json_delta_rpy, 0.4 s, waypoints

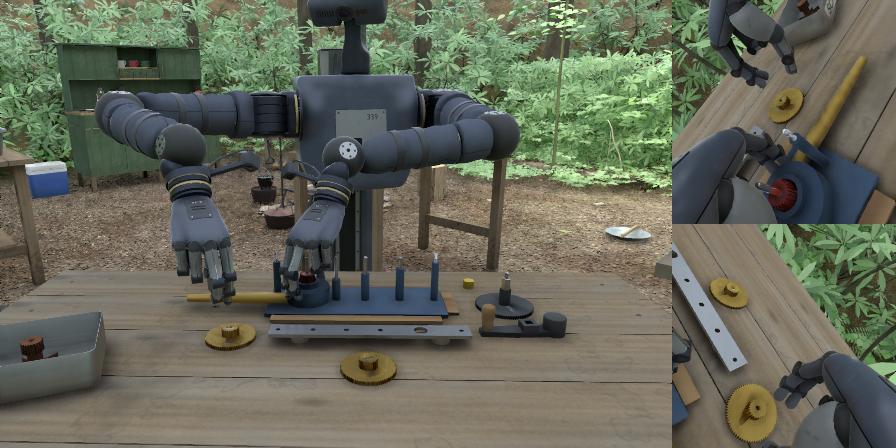R 606 -327 70, 0 0 -100, 97 26 0, 39, tips 15 20 124, 23 74 125, 6 74 125, -10 40 66, -21 39 60. L 527 -186 38, 1 1 -100, -77 64 0, 68, tips 15 -5 125, 24 -88 126, 6 -88 126, -10 -43 56, -22 -42 51. Base. Camera 1305 -274 360, -95 17 -27, 18 98 -1

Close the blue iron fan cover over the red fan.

{"right": {"position": {"x": -0.1, "y": 0.0, "z": -0.1}, "thumb": {"thumb_x": 0.2, "thumb_y": 0.2, "thumb_z": -0.5}, "index": {"index_x": 0.0, "index_y": 0.1, "index_z": 0.0}, "middle": {"middle_x": 0.0, "middle_y": 0.1, "middle_z": 0.0}, "ring": {"ring_x": -0.1, "ring_y": 0.1, "ring_z": -0.6}, "little": {"little_x": 0.3, "little_y": 0.0, "little_z": 0.2}}, "left": {"position": {"x": 0.1, "y": 0.2, "z": 0.4}, "rotation": {"roll": 0.0, "pitch": -0.1, "yaw": 0.0}, "grip": 0.82, "thumb": {"thumb_x": 0.0, "thumb_y": 5.6, "thumb_z": 0.0}, "index": {"index_x": 0.2, "index_y": -5.4, "index_z": 0.0}, "middle": {"middle_x": 0.0, "middle_y": -6.2, "middle_z": 0.0}, "ring": {"ring_x": -0.1, "ring_y": -0.3, "ring_z": -0.3}, "little": {"little_x": 0.4, "little_y": 0.0, "little_z": 0.1}}, "base": {"forward": -0.1, "left": 0.0, "turn_left": 0.0}}
